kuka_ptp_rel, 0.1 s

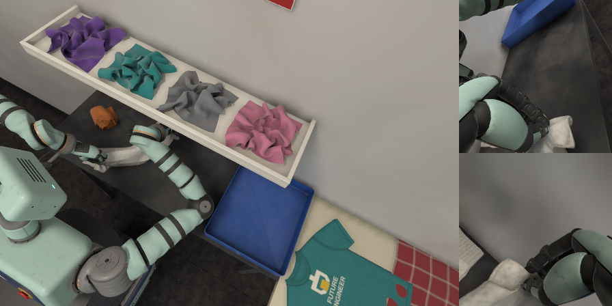R joints 89 45 -42 109 84 -125 109, 619 -86 927, 19 0 -98, 98 -2 19, 0, tips 11 38 102, 19 46 105, 3 48 105. L joints 131 77 -84 144 105 -59 63, 383 58 928, 0 -1 -100, -55 83 -1, 0, tips 13 -40 101, 17 -45 105, 4 -45 104. Torso joints 100. Base. Camera 230 -444 1776, 45 12 -89, 46 -88 12

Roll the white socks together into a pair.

R: PTP_REL {A1 0.58, A2 -0.64, A3 -0.07, A4 -0.06, A5 -0.39, A6 -0.09, A7 0.14}
L: PTP_REL {A1 -8.75, A2 -0.92, A3 10.71, A4 -0.25, A5 3.37, A6 -6.97, A7 0.51}
SET_torso({t1 -2.0})
